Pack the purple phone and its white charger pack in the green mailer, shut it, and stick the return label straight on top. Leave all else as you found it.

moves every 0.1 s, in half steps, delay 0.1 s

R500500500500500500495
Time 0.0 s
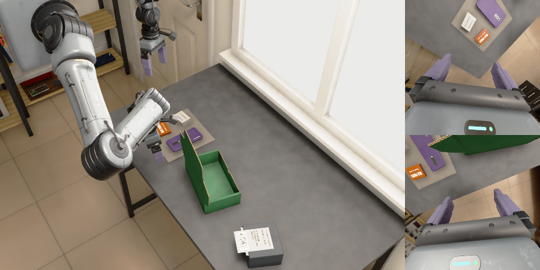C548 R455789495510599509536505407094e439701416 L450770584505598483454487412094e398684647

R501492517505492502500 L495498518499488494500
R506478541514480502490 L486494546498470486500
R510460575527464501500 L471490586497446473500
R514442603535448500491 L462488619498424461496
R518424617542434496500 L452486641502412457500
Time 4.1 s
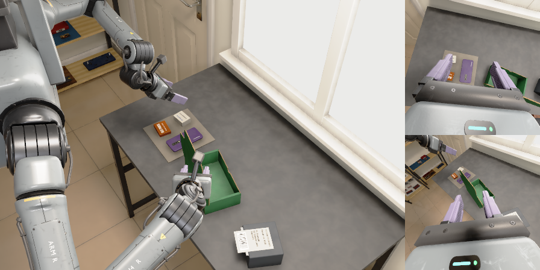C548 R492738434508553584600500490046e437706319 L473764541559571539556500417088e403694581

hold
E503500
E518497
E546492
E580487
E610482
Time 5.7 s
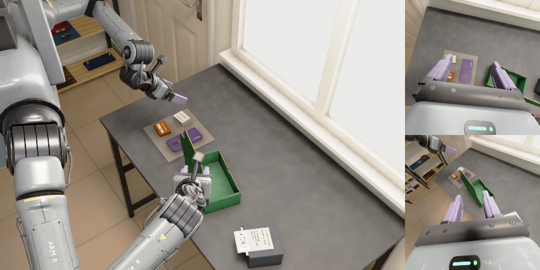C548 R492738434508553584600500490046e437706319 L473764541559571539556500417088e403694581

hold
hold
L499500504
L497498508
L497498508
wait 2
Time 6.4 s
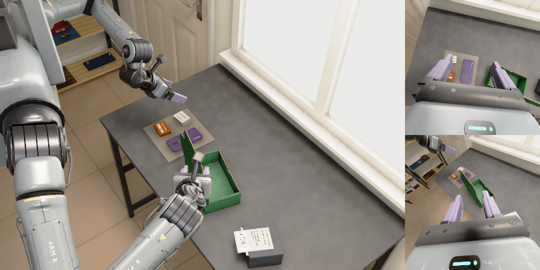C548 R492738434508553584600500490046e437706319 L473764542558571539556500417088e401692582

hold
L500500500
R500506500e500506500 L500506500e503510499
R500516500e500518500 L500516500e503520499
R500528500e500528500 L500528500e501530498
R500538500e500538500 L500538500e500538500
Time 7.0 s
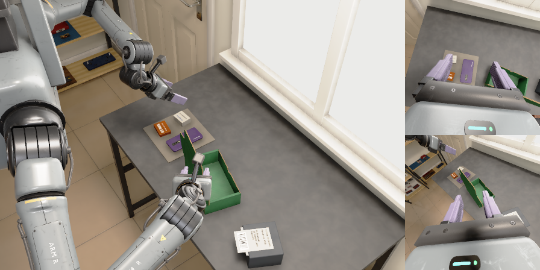C548 R492740434508553584600500490046e437708319 L473766542558571539556500417088e402694582

R500548500e497546501 L500548500e497542501
R500556500e497548503 L500556500e497540503
R500550500e497544501 L499550502e497540501
R500544500e500544500 L499544502e499540502
R500542500e500544500 L500542500e500544500
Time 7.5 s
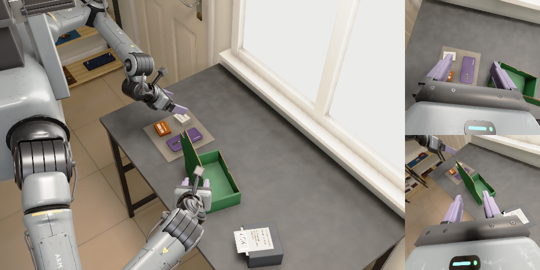C548 R492753434508553584600500490046e436719319 L473779542558571540556500417088e401705582

R500546500e500544500 L500546500e500546500
R500544500e500544500 L500546500e500546500
R500542500e500544500 L500544500e500546500
R500544500e500544500 L500544500e500546500
R500546500e500544500 L500544500e500544500
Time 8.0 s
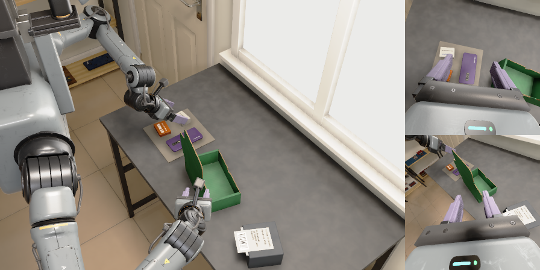C548 R492765434508553584600500490046e436732319 L473791542559571539556500417088e401718583

R500544500e500544500 L500544500e500544500
R500544500e500544500 L500544500e500544500
R500544500e500544500 L500544500e500546500
R500542500e500544500 L500542500e501546498
R500534500e502542501 L500536500e503548497
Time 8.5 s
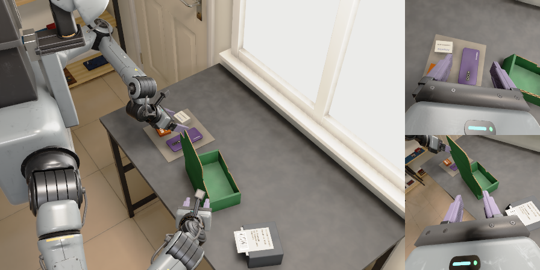C548 R492778434508553584600500490046e436744319 L473804542559571539556500417088e401730583

R500524500e503532499 L500524500e503540497
R500512500 L500512500
hold
hold
hold
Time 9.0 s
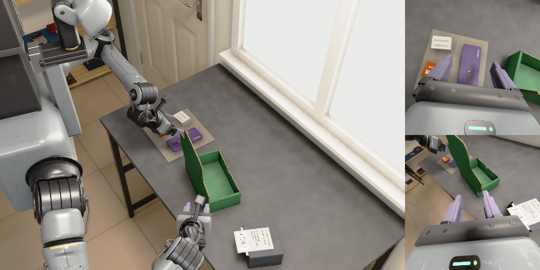C548 R492783434508553584600500490046e437751319 L473809542559571539556500417088e401737582

hold
L509518505
L521538512500498500500
L527550519
L528556517
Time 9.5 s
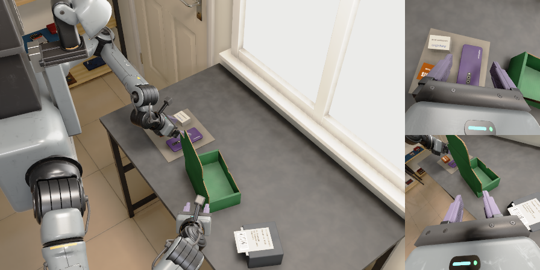C548 R492783434508553584600500490046e437751319 L476815544558571540557500418088e402735583

L519552513
L508546507
L503540503
L502532501
L501518498
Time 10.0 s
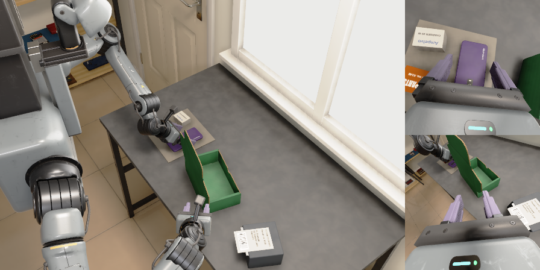C548 R492783434508553584600500490046e437751319 L479828546558571540556500417088e407732581

hold
L500502500
L500502500500500500460
L500500500500500500460
L500500500500500500460
L500500500
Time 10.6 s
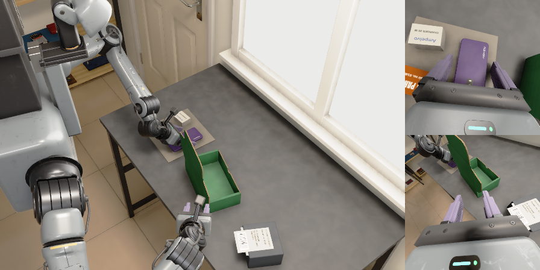C548 R492783434508553584600500490046e437751319 L479829546558571540556500417088e409733581

hold
L500500500500500500460
L500500500500500500490
L500500500500500500490
L500500500500500500490
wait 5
L499478497
L501454498500502500500
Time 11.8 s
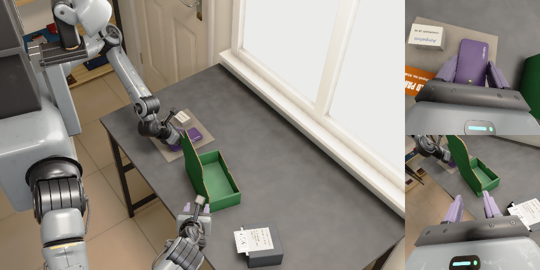C548 R492783434508553584600500490046e437751319 L479829546558571540556500417067e409733581

L513430498500516500500
L525420496500530500500
L539434491500548500500
L550458486500564500500e451458523
L554468481499572497500
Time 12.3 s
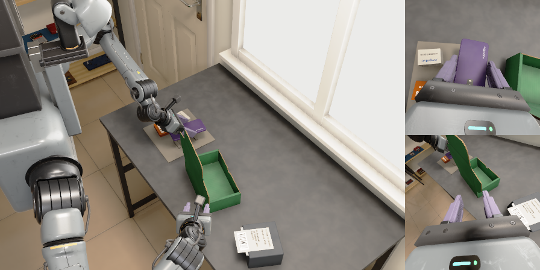C548 R492783434508553584600500490046e437751319 L484813545565571526537500407067e401721586

L550472480499574497500
L550474474501574498500
L548480462500572500500
L543486441500572500500
L538492420500570500500e568484476
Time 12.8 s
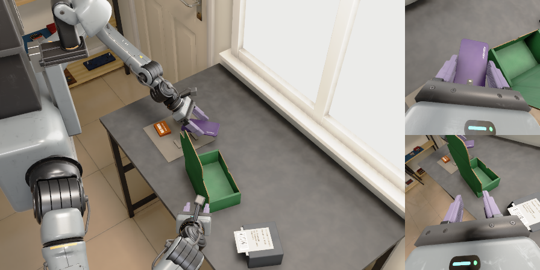C548 R492783434508553584600500490046e437751319 L498806538567571479470500405067e397716588

L530500400500566500500e581490466
L523506385500560500500e586496457
L516514376500552500500
L512518374500546500500
L507516381500540500500
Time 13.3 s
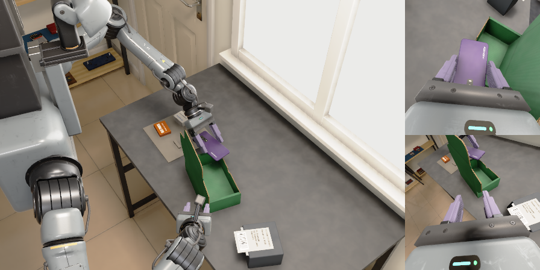C548 R492783434508553584600500490046e437751319 L505807510543571444421500439067e419714578

L507514394500536500500
L506510419500528500500
L503506446500518500500
L501504475500508500500
L498502493
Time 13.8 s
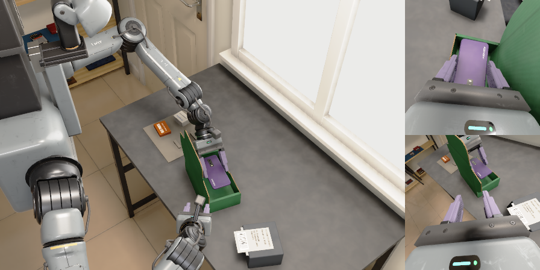C548 R492783434508553584600500490046e437751319 L507810484525571434406500465067e435717564

hold
hold
L502498501
hold
L502510501
L500530500
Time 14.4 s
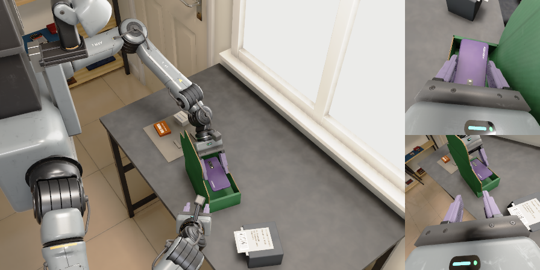C548 R492783434508553584600500490046e437751319 L507810483524571434406500466067e436718563

L500548500
L503560499
L503562499
L502556501
L502542501
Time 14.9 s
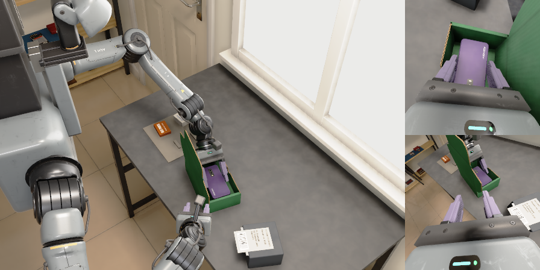C548 R492783434508553584600500490046e437751319 L507823483524571434406500466067e437727559

L500532500
L500520500500500500513
hold
hold
hold
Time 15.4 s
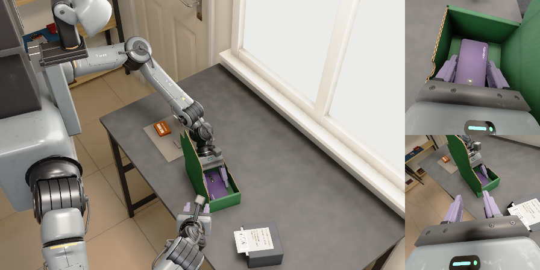C548 R492783434508553584600500490046e437750319 L507830483524570433406500466072e438732557

hold
hold
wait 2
L498484499e503482503
L498460499
L501432503
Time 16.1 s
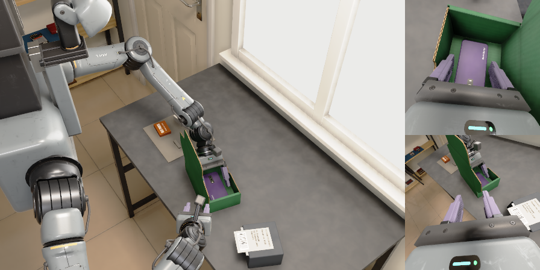C548 R492783434508553584600500490046e437751319 L507829483524571433406500466080e438730557

L498416510
L493422538498498499500
L488440568496494499494
L482466596496492499500
L478488611494490498487
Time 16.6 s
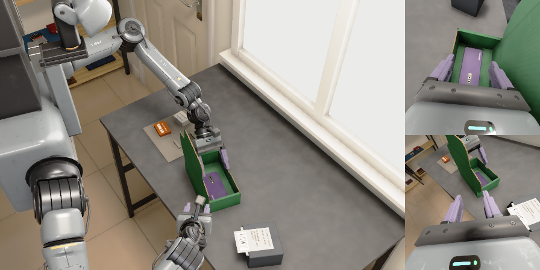C548 R492783434508553584600500490046e437751319 L506810491527570433407500463080e432717567

L477500615495490496500
L473502614495490496500e425508549
L471500615494488498500
L464500615494488498500
L459500611494490498500
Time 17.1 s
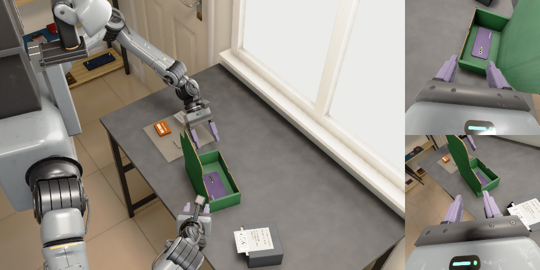C548 R492783434508553584600500490046e437751319 L499809522535566433411501454067e412717582

L456502608494490498500
L451500605494490498500e425506524
L445500603495490496500e426508522
L441500602495490496500
L438500599494490498500
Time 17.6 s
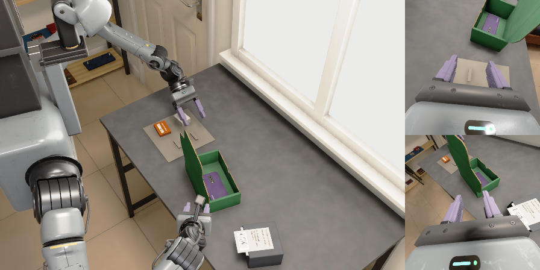C548 R492783434508553584600500490046e437750319 L486809552544561434416501445067e392718589

L443498592496490499500
L448500583496490499500
L460500564496492499500
L472502543
L488500521
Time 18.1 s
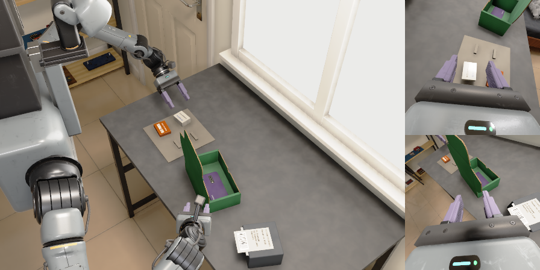C548 R492783434508553584600500490046e437751319 L472808576551558436422500438067e377718591

hold
L500500500
hold
hold
hold
L509516488498498499500
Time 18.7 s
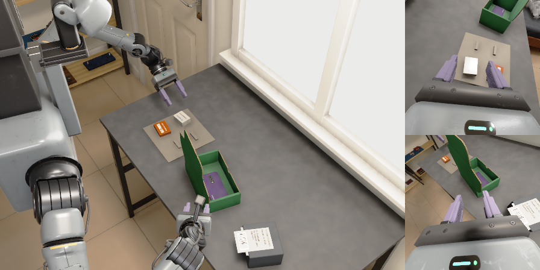C548 R492783434508553584600500490046e437751319 L470808578551558436422500438067e377718591

L515534478498496499500
L519548471500496500500
L521554472
L514552480
L506544489501498498500
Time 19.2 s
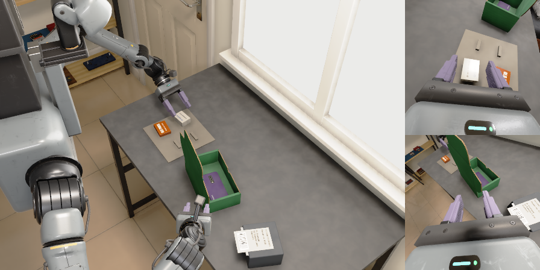C548 R492783434508553584600500490046e437751319 L474819572552557437423499436067e382724590

L501538496
L500534500
L502518501
hold
hold
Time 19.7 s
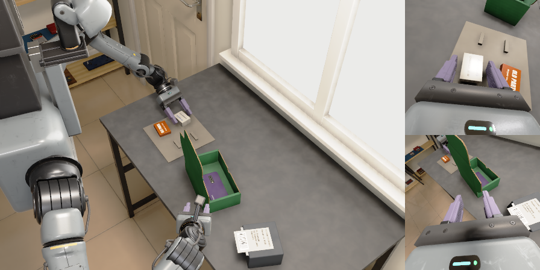C548 R492783434508553584600500490046e437751319 L475827571553557437424500435067e386730589

L498502499500500500460
L498502499500500500460
L500500500500500500460
hold
hold
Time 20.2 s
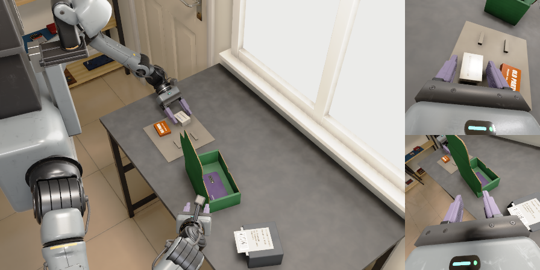C548 R492783434508553584600500490046e437751319 L475828571553557437424500435065e386730589

L500500500500500500460
L500500500500500500490
L500500500500500500490
L500500500500500500490
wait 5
L500478500
L501454496
L509432486500502500500
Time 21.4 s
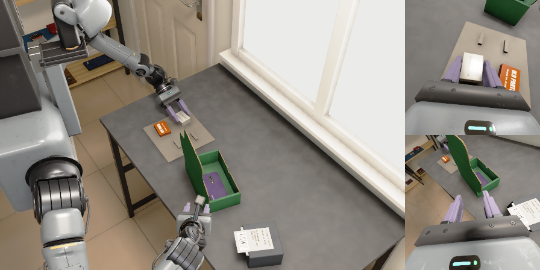C548 R492783434508553584600500490046e437751319 L475826571553557437424500435048e385729589

L520422469499504502500
L540436438499508502500
L556458412500512500500e542482496
L563470397500512500500e558488492
L564474396500512500500
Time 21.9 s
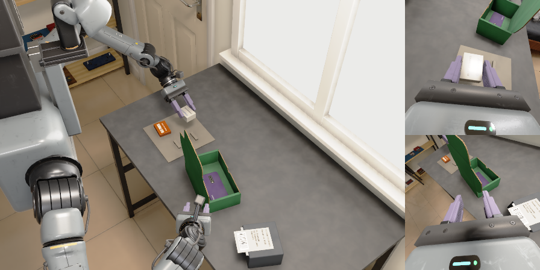C548 R492783434508553584600500490046e437751319 L482809559549557435420500440048e386720590

L557478395500512500500
L554482394500512500500
L549486388501512498500
L544492386500512500500
L536498383500512500500
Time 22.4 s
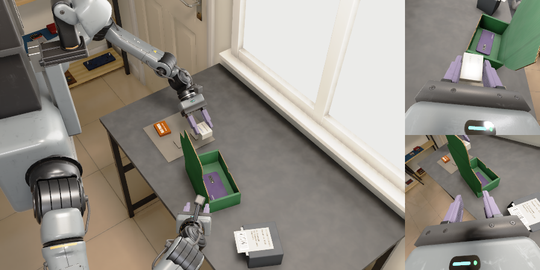C548 R492783434508553584600500490046e437751319 L498804529542558430414500449048e404720585

L531504381500512500500
L527510380498512499500e572514456
L522514382500512500500
L519512390501510498500
L516512399500510500500
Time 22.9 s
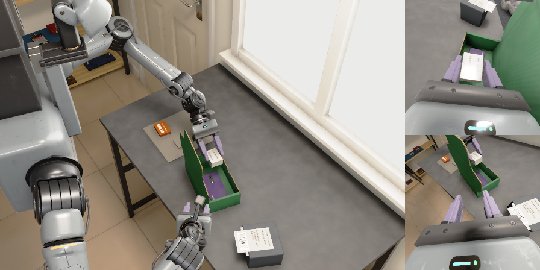C548 R492783434508553584600500490046e437751319 L507806496533557425408500460048e423724574

L512510421500508500500
L509508448500506500500
L503502474
hold
hold
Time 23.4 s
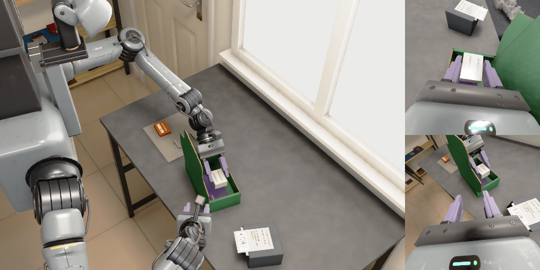C548 R492783434508553584600500490046e437751319 L509808477528557423406500466048e432728565

L499500502
hold
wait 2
L501500503
hold
hold
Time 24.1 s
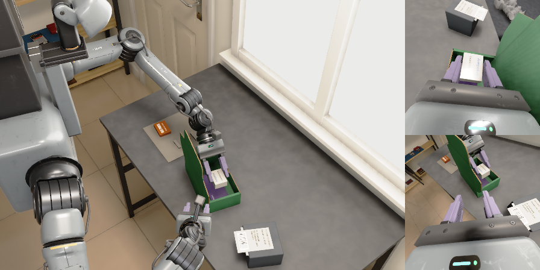C548 R492783434508553584600500490046e437751319 L509808478528557423406500466048e432728565

hold
L498518499
L498538499
L499554497
L500560500
L500554500
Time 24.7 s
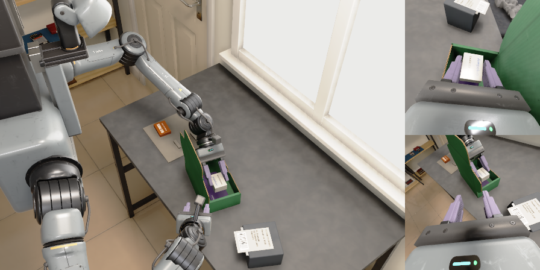C548 R492783434508553584600500490046e437751319 L509815478528557423406500466048e433732563

L500544500
L500534500
L500524500500500500513
L500512500
hold
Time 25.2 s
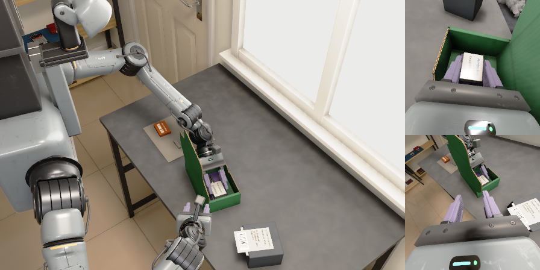C548 R492783434508553584600500490046e437751319 L509826478528557423406500466048e434739558

hold
hold
hold
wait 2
L500480500
L500456500
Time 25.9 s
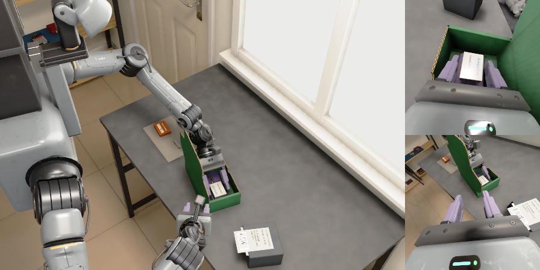C548 R492783434508553584600500490046e437751319 L509827478528557423406500466061e434739558

L501432503
L502418507500498500500
L498410523500496500500
L496410541500494500494
L491416565498490499500e453444553
